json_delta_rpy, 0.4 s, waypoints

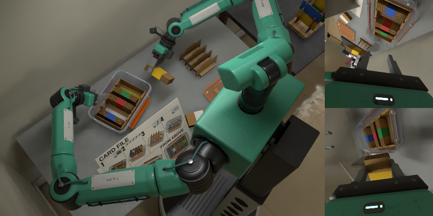R 512 -127 215, -1 72 -70, -1 -70 -71, 61. L 603 130 266, -14 -69 -71, 94 13 -31, 50. Base. Camera -10 584 1749, 22 -35 -91, -80 -60 3

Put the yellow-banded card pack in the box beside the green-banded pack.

{"right": {"position": {"x": 0.3, "y": 0.7, "z": 0.0}, "rotation": {"roll": 0.1, "pitch": -0.1, "yaw": 0.1}, "grip": 0.47}, "left": {"position": {"x": -28.0, "y": -48.9, "z": -1.0}, "rotation": {"roll": -0.2, "pitch": -19.4, "yaw": -17.2}}, "base": {"forward": 0.0, "left": 0.1, "turn_left": 0.0}}
